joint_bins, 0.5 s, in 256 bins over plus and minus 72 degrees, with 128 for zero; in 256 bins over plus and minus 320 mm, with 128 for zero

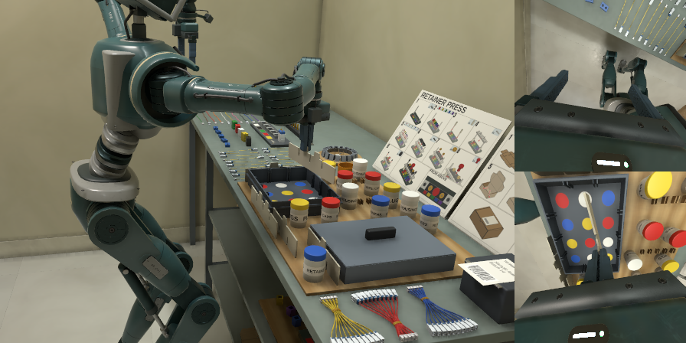R joints 97 60 -89 113 -85 95 -38, 417 -262 159, 0 -1 -100, 100 2 0, 2. L joints 13 128 26 131 -36 90 -134, 240 259 325, 0 0 -100, 0 -100 0, 110. Torso joints 343. Base. Camera -271 -1431 566, 40 85 -34, 91 -41 4

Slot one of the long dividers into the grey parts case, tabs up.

125 121 127 128 126 125 150 1 128 128 128 128 128 128 128 255 128 128 128 128
